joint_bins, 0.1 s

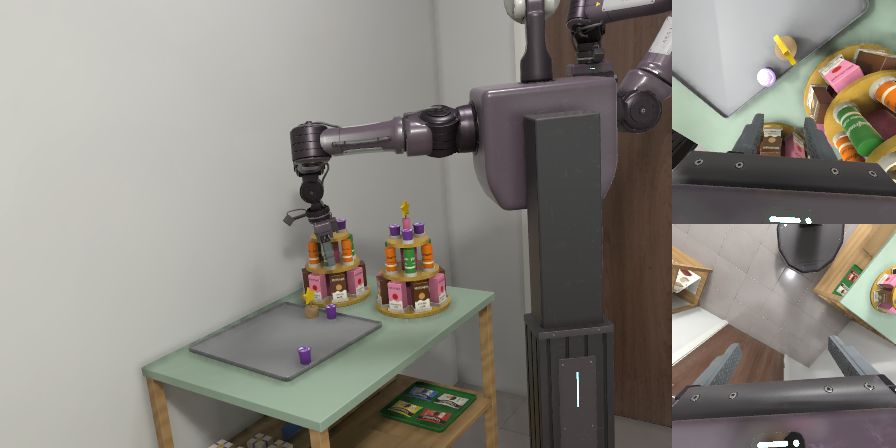R joints -5 144 37 116 -78 58 144, 375 -237 522, 0 0 -100, 0 100 0, 110. L joints 112 89 -129 89 -72 9 6, 376 517 169, 2 -14 -99, 99 11 0, 50. Torso joints 837. Base. Camera -1534 467 730, 97 1 -23, -1 -99 -10

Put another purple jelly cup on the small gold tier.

128 128 128 128 128 128 128 255 122 136 125 128 137 129 123 116 128 128 128 128
